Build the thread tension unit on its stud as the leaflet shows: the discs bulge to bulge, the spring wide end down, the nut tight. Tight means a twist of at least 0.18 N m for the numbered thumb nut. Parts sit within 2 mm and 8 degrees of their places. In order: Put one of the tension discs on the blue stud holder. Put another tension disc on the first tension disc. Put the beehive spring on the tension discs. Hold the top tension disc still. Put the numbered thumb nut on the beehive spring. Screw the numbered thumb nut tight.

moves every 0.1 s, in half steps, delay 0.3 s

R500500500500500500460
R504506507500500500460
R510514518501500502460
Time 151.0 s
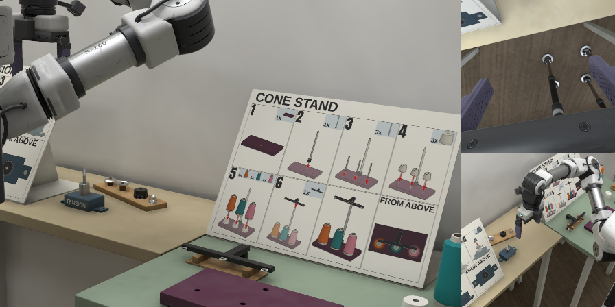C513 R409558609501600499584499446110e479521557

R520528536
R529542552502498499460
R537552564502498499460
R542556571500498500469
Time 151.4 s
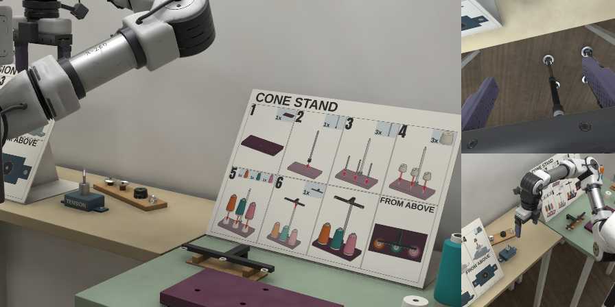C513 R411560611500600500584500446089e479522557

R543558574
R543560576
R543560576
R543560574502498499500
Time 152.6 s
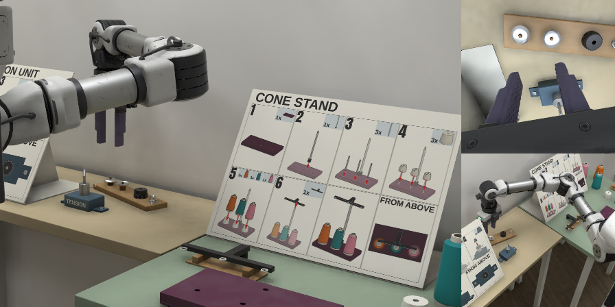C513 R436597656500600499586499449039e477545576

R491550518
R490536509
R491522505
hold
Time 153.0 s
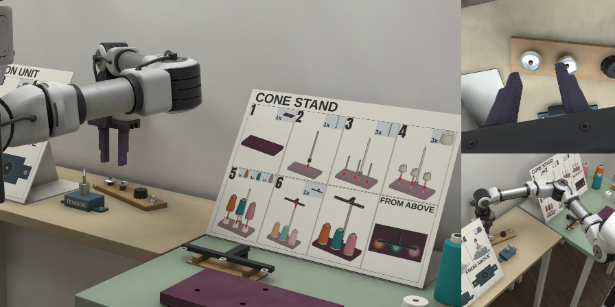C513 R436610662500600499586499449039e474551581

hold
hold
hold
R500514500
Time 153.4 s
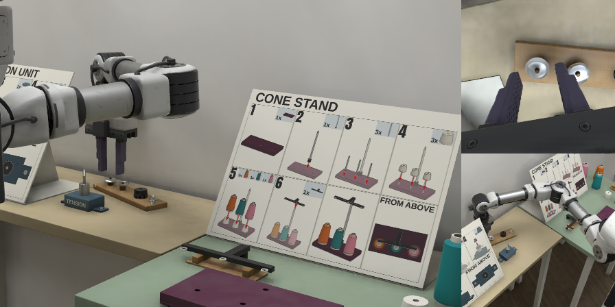C513 R434614663500600500586500449039e473554583

R497528499
R497530499
R498524501
R500514500
R500506500
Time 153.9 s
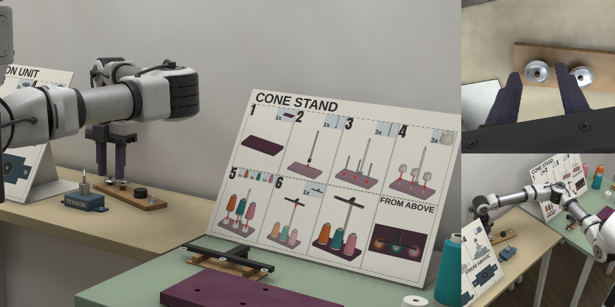C513 R434617663500600500586500449039e473555583

hold
R500500500502500499478
hold
hold
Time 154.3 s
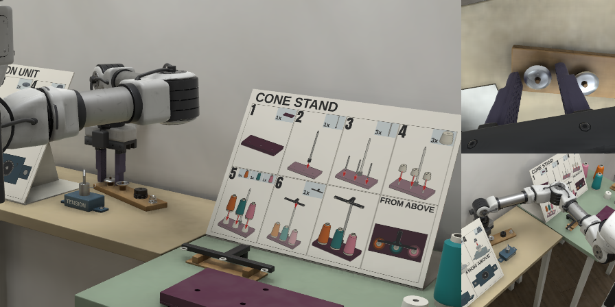C513 R434620663500600500586500449039e473557583

hold
hold
hold
R500498500
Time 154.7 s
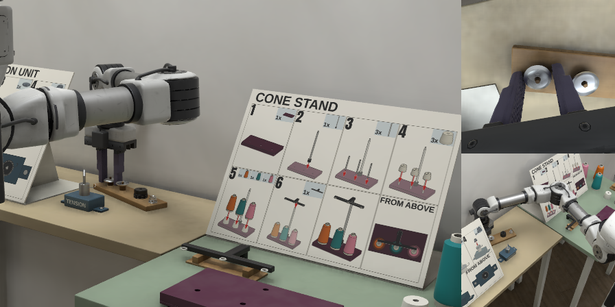C513 R434620663500600500586500449028e473557583

R500486500
R502472499
R509456495
R517444486
R513432469
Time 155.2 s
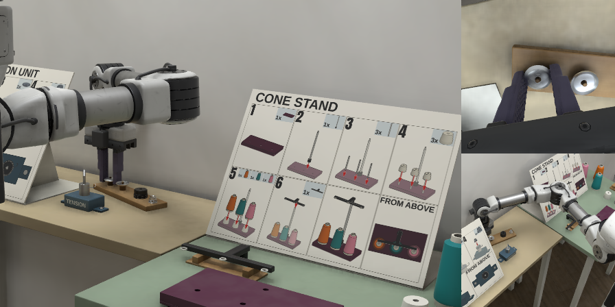C513 R434619663500600500586500449027e473556583

R505432450
R488454428498500501500
R470480413
R462494409
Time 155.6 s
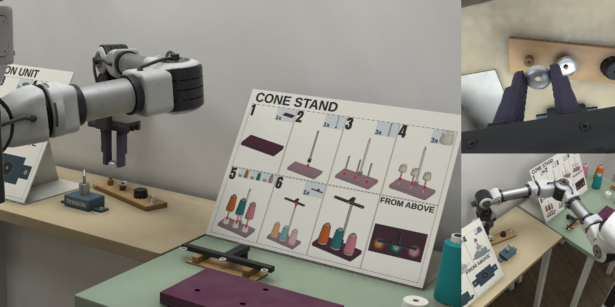C513 R436607660500600501586500449027e476550579

R464498413
R469502428
R477510447
R486518469
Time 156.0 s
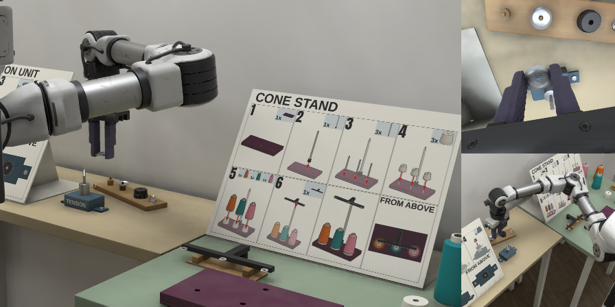C513 R431600643501600501586500449027e482545568

R493522485
R497516497
hold
R500500500
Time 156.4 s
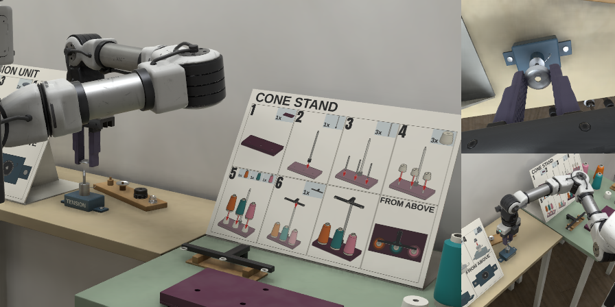C513 R426602631501600500586500449027e485546563

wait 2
R498502501
R494504500
R496508499
R498510501
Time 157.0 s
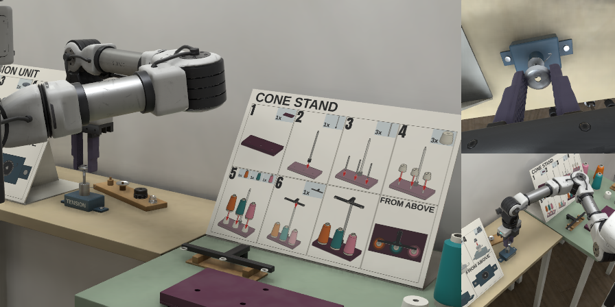C513 R426604630500600500586500449027e485547563

R500512500
R500512500
R500512500
R500512500
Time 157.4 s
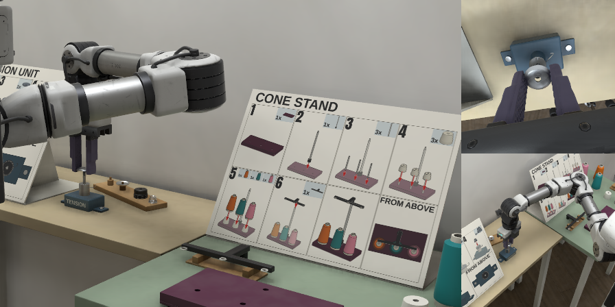C513 R425606630500600500586500449027e485547563

R500512500
R500508500
R500504500
R500500500
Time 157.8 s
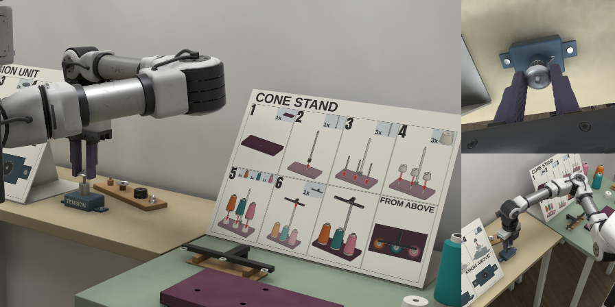C513 R425608630500600500586500449027e485548563

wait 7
R501502502501500502500
hold
R502504499
R500504500
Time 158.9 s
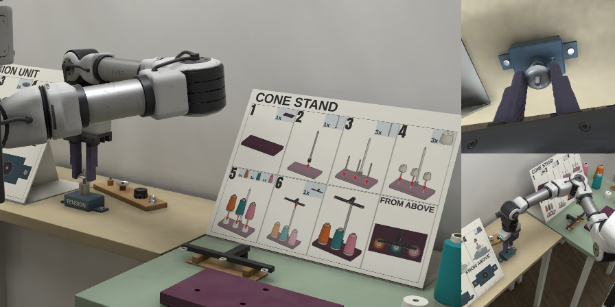C513 R425609630500600500586500449027e485549563

R500504500
R500508500
R500512500
R500512500
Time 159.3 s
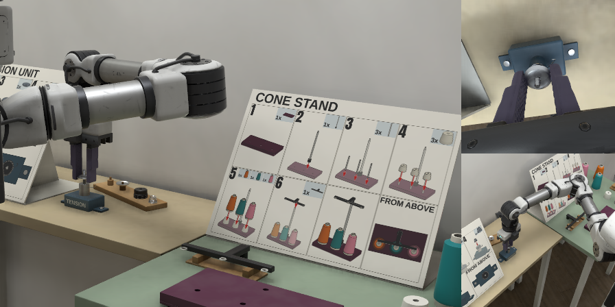C513 R425610630499600500586501449027e485550563

R500510500
R500510500
R500510500
hold
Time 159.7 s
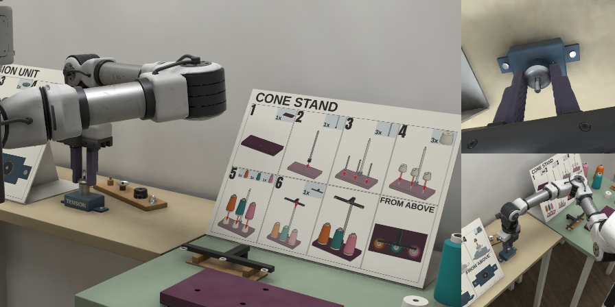C513 R425612630499600500586501449027e485550563

hold
R500502500500500500510
R500502500500500500509
hold
hold
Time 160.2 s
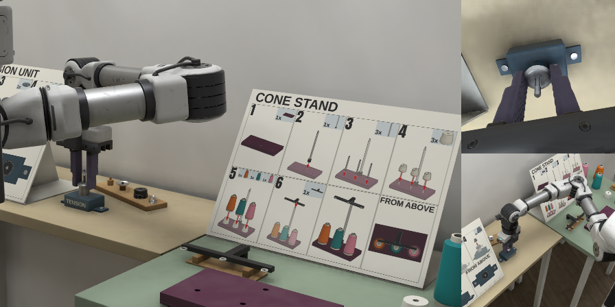C513 R425613630499600500586501449027e485551563

R500498500
R500484500
R500468500499500498500
R500452500
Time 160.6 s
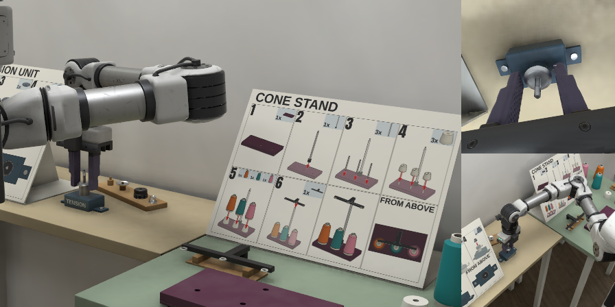C513 R425614630499600500586501449036e485551563

R503442503500500500503
R516452522
R533472544
R546492565
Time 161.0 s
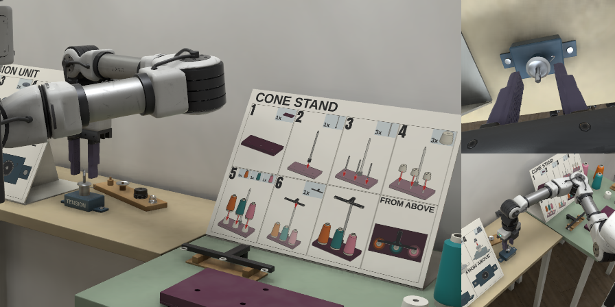C513 R425606630500600500586500449036e485548563

R554502575
R553512573
R545522563499498498500
R531536545
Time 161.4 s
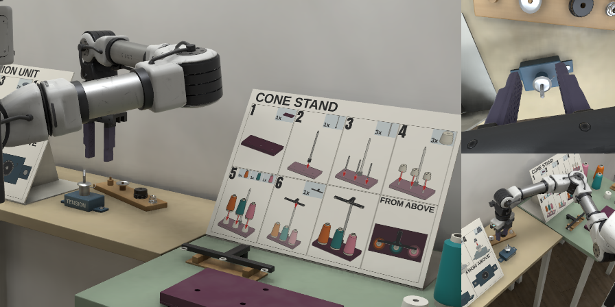C513 R433600641499600500586501449039e483545566

R519548527
R508544512
R501532504
R500516500
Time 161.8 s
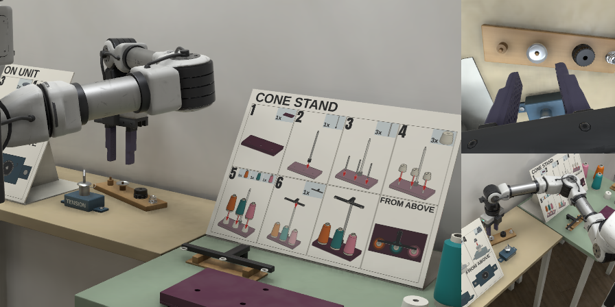C513 R441606653500600499587500450039e480548572

hold
hold
hold
R500516500
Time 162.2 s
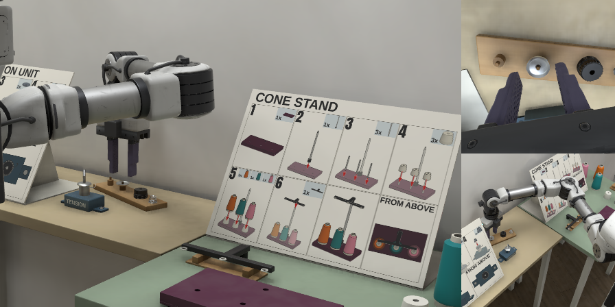C513 R442612654500600499587500450039e480552573

R500530500
R500532500
R499524498
R499514498
hold
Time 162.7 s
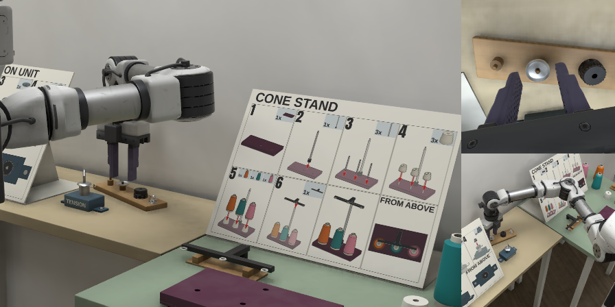C513 R442615654500600500587500450039e480553573

hold
R500500500500500500478
hold
hold
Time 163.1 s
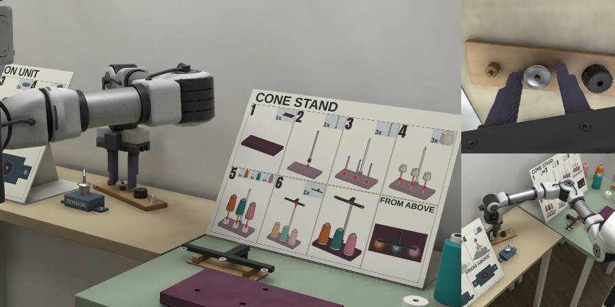C513 R442619654500600500587500450039e480555573

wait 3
R500498500
R500486500
R500468500
R500446500
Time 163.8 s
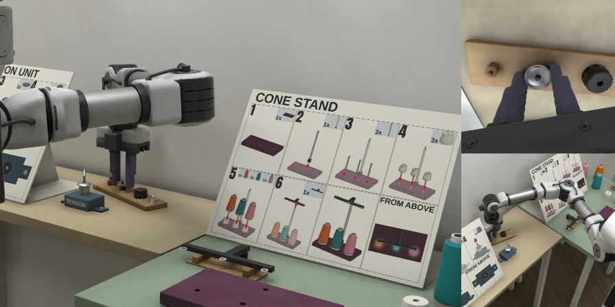C513 R442619654500600500587500450027e480555573

R496432495
R478432471
R459442444
R446466425
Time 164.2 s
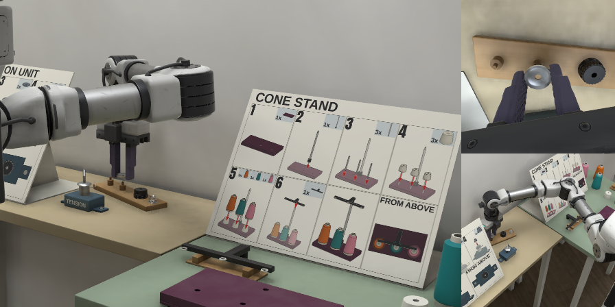C513 R442612654500600500587500450027e480552573

R442486418
R450500428
R461506443
R474518466
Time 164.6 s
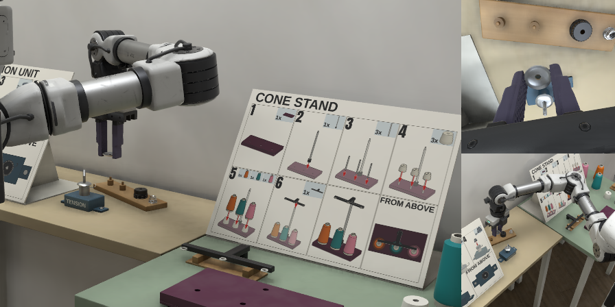C513 R434600643501600500587500450027e482545568

R487524485
R496518495
hold
hold
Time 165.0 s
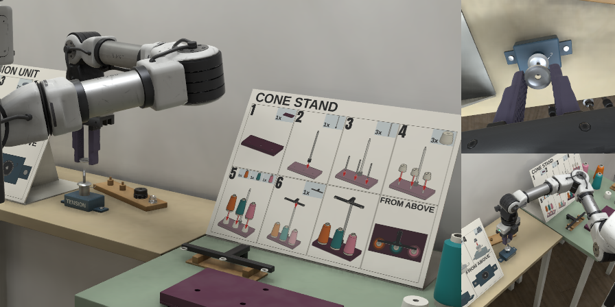C513 R426601631501600500587500450027e484544563

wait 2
R500502500
R500506500501502502500
R500510500
R500512500500500500500
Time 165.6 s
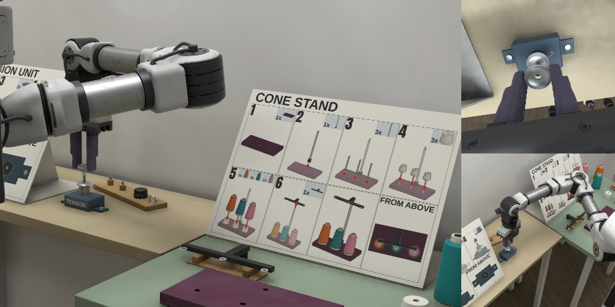C513 R425604630500600500587500450027e484545563

R500512500
R500512500
R500510500
R500508500
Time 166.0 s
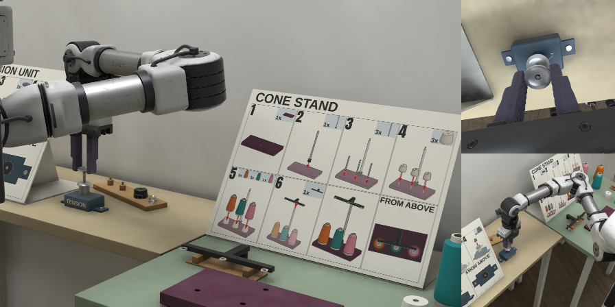C513 R425605630500600500586500449027e485546563

R500506500
R500504500
R500504500
R500506500
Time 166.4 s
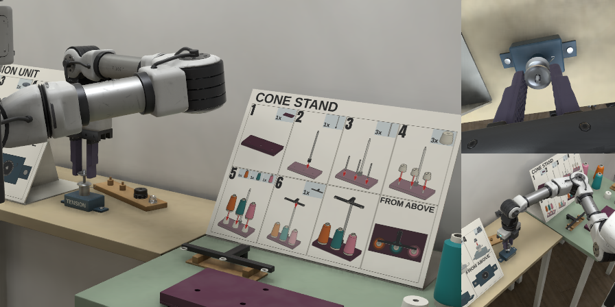C513 R425608630500600500586500450027e485547563

R500508500
R500510500
R500512500
R500512500
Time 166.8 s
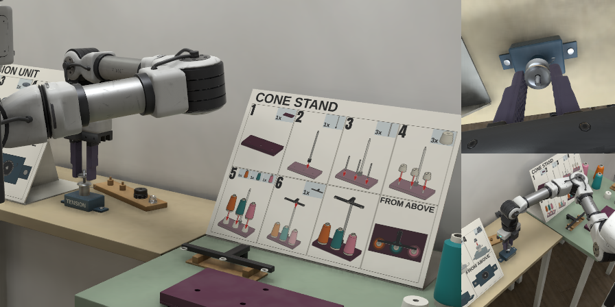C513 R425609630500600500586500450027e485548563

hold
hold
hold
R500500500500500500510
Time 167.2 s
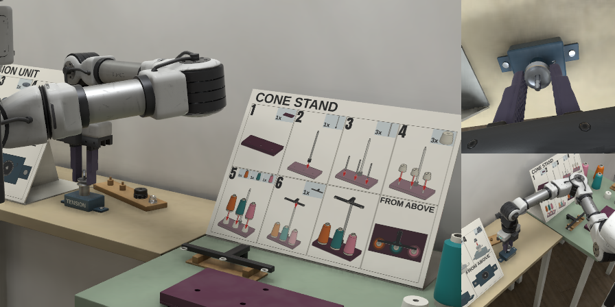C513 R425611630500600500586500450027e485549563

R500500500500500500509
hold
hold
R500490500
R500474500
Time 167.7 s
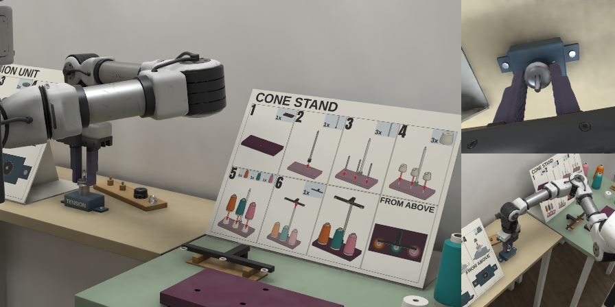C513 R425611630500600500586500450033e485549563

R504456499502500499493e499486496
R510444499
R536452501500500500500
R571478505
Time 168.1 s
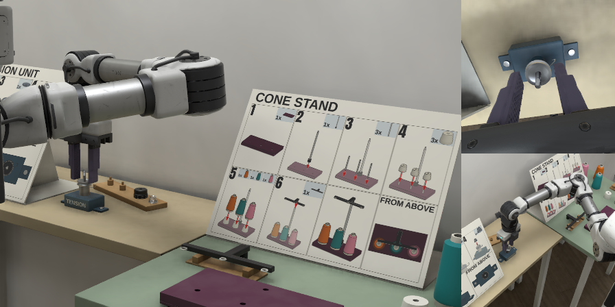C513 R425609630500600500586500450036e485548563

R596498505
R609506505
R604510504
R590518505
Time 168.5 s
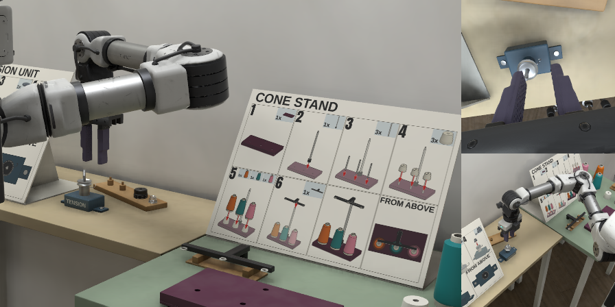C513 R433600631500600500586500450029e486545558

R566532504
R540550502
R519554500
R506544500
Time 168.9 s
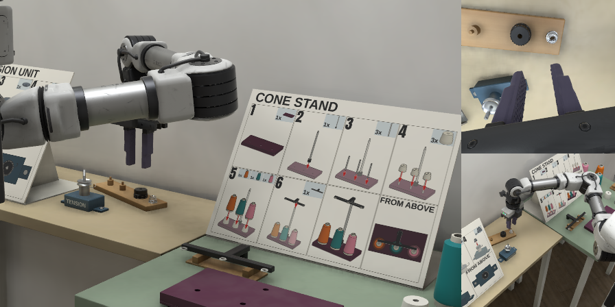C513 R455602632499600500586501450029e490548549

R502528499
hold
hold
hold
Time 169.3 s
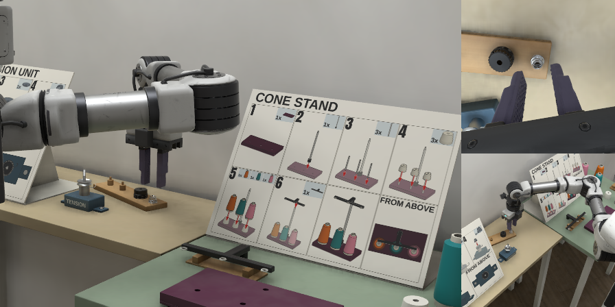C513 R460612632499600500586501450029e491553547

R499510503
R499520504
R499524504
R500522500
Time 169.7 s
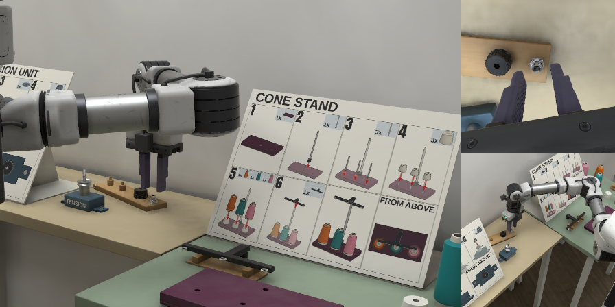C513 R461614632500600500586500450029e491554547

R500518500
R500516500
R500510500
R500504500
